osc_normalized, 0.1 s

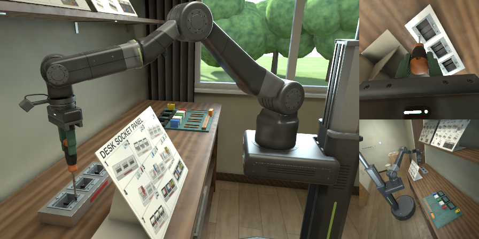R 668 365 221, 0 0 -100, 85 -52 0, 31. Base. Camera 216 979 541, 20 -93 -32, -98 -21 0

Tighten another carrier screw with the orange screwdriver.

[0.000, 0.000, 0.000, 0.000, 0.000, 0.000, 0.61, 0.000, 0.000, 0.000]
